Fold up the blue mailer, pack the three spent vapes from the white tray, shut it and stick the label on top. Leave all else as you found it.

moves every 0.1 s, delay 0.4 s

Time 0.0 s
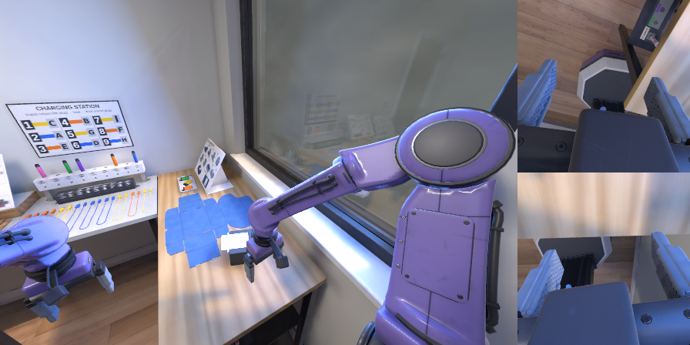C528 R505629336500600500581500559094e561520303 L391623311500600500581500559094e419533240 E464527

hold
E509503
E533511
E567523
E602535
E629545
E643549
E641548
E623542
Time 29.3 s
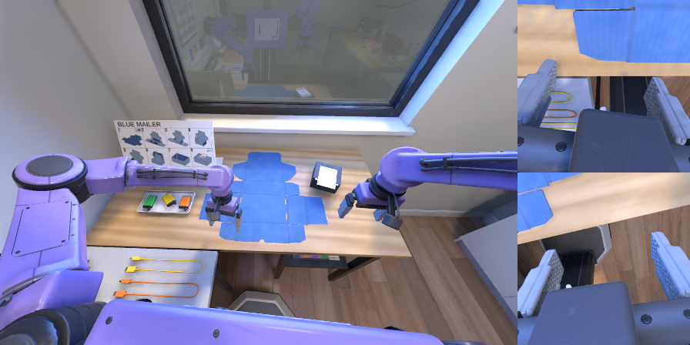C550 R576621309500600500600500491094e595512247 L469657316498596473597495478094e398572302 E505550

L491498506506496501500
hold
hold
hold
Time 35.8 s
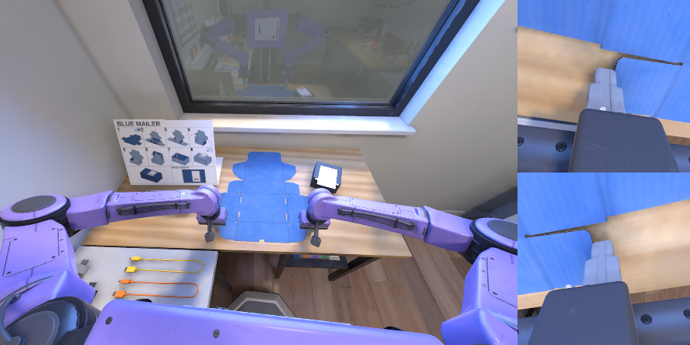C550 R549669315501600500600499495000e618588276 L460669320499600500600501495000e387587290 E505550

R472487501 L528487499
R474494501 L525494499
R477502501 L523502499
R479506502 L522509499
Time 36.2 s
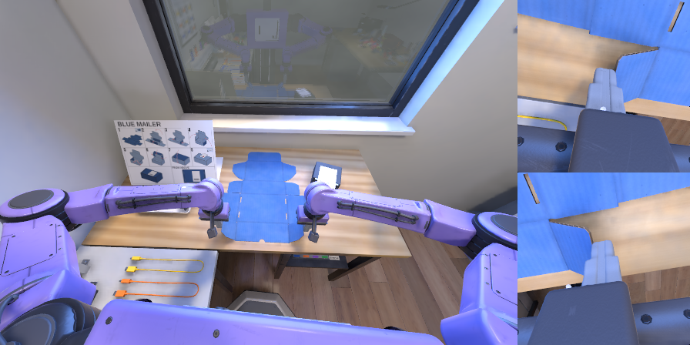C550 R545660316501600500600499495000e616585278 L464660320499600500600501496000e388584293 E505550

R477510502 L525514499
R474513502e479511515 L528518499
R471517502 L530518500
R472522500 L528523499e525517513
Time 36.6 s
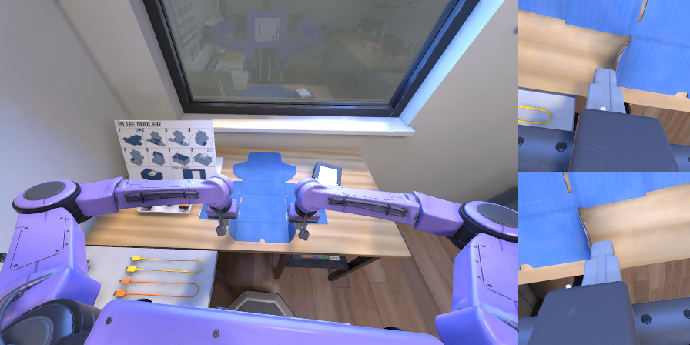C550 R537657316501600500600499495000e612584284 L472656319500600500600500496000e393583298 E505550

R478528499 L522528499
R485530500 L515530499
R491524500 L508523500
R496511500 L503511500
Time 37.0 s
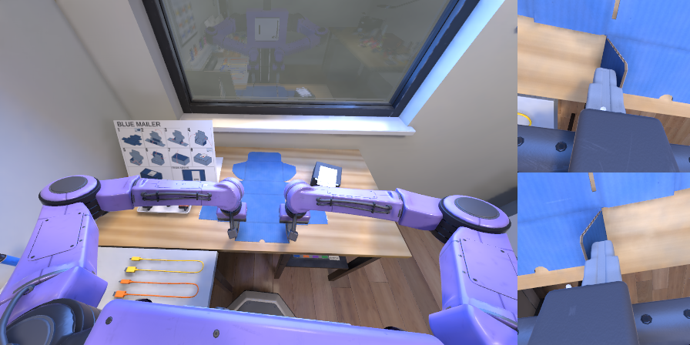C550 R529660316500600500600499495000e605586288 L480660319500600500600500495000e400585302 E505550

R499484500e503494500 L501484500e498493500
R500459501e507481500 L500459501e494480501
R504441506e510471500 L497440506e490470500
R510438513e511467498 L491437513e488467499
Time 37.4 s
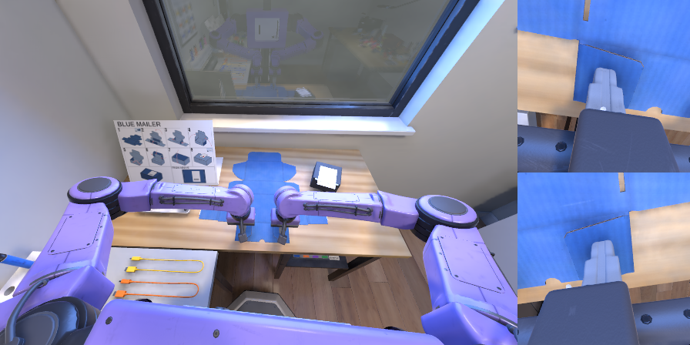C550 R523669317500600500600500495000e599591291 L486669318500600500600500495000e406590305 E505550

R521454527e513476495 L481453529e486476495
R532473542e513487493 L471473544e483487491
R540491553e511497493 L464491556e486496491
R544499559e508502494 L461499562e488501492
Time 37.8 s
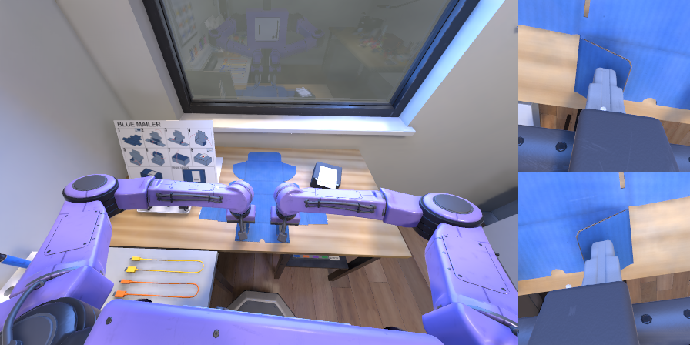C550 R523661317500600500600500495000e601587291 L486661319500600500600500495000e405587305 E505550

R545502560e504504497 L460502563e492503494
R545503560e500505500 L459503563e496503496
R544507559e494507503 L461506562e502506501
R540512560e487510508 L465512562e510510505
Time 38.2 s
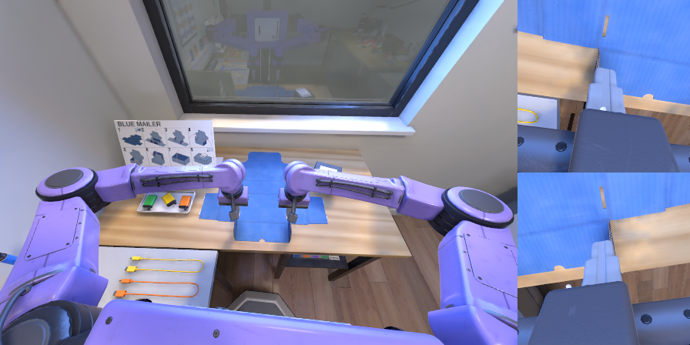C550 R531649327500600500600500495000e605581289 L479649330500600500600500495000e400581304 E505550

R531525558e477515513 L474525560
R521535553e469520516 L484535555
R511531538 L492531539
R505520522
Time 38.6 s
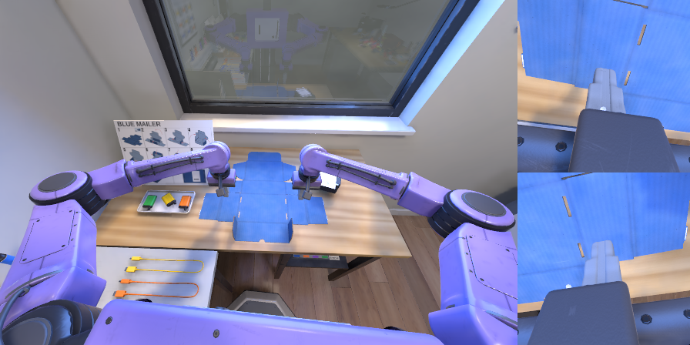C550 R545650346500600499600500495000e605583289 L467650349500600500600500495000e399582302 E505550

R501508508
hold
hold
hold
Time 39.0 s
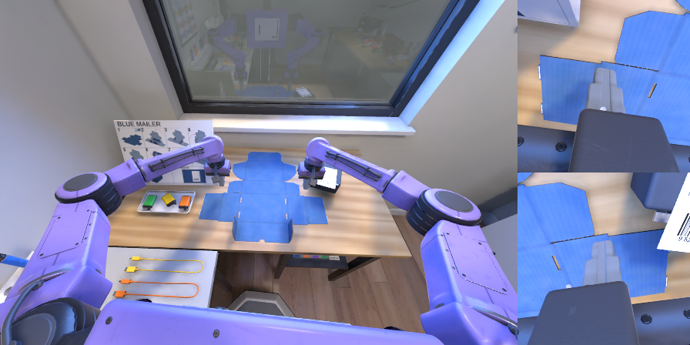C550 R553659362500600498600500495000e597588293 L460658366500600499600500495000e406587305 E505550

L500501501
hold
R499508500 L501509500
R498523499 L503525500
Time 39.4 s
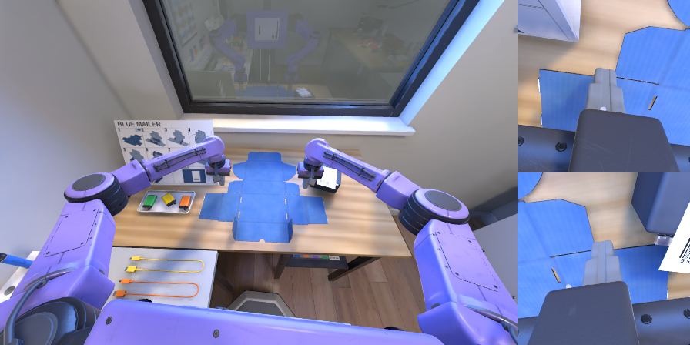C550 R553660364500600500600500495000e595589294 L460660369500600500600500495000e407588306 E505550

R498534500 L504535501
R498534500e491517500 L503536501
R497525501 L504525501
R495513500 L505513500
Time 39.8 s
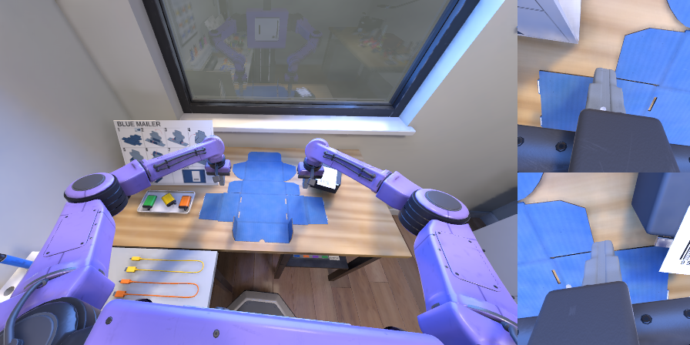C550 R553661364500600500600500495000e595589294 L460660369500600500600500495000e407588306 E505550

R493502500 L507501499
R494492499 L506493499
R494485500 L506485500
R491477500 L509478500e499493501
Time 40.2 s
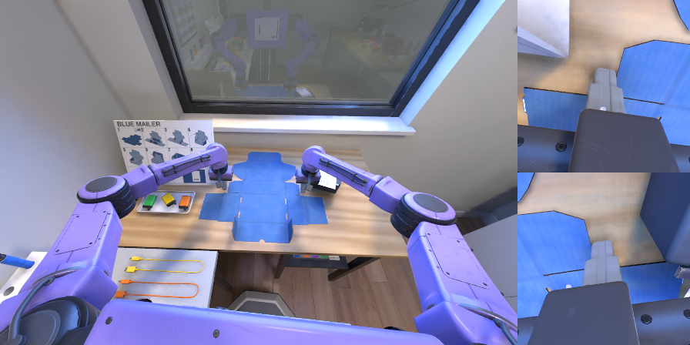C550 R553671364500600499600500495000e593593294 L461671369500600500600500495000e410592306 E505550

R487473500 L513473499
R481471500 L519471498
R476473500e493490506 L524472498
R472477501e490494505 L528477499
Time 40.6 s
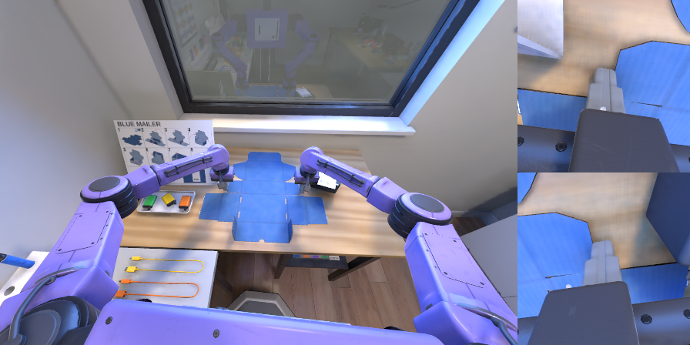C550 R552670364501600500600499495000e592593294 L462670369499600500600501495000e411591307 E505550

R472484501 L528484499
R473491501 L527491499
R476499501 L525499499
R478506501 L523506499
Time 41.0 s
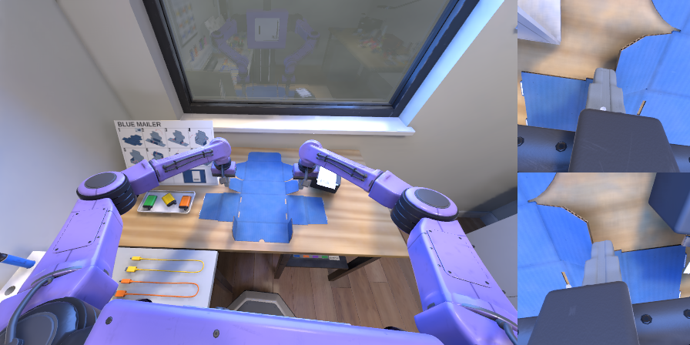C550 R548662365501600500600499495000e592589296 L466662369499600500600501496000e412588308 E505550

R476512501 L523509500e516507504
R474513502 L525511500e519509504
R471515501 L528514499
R471520500 L529520498
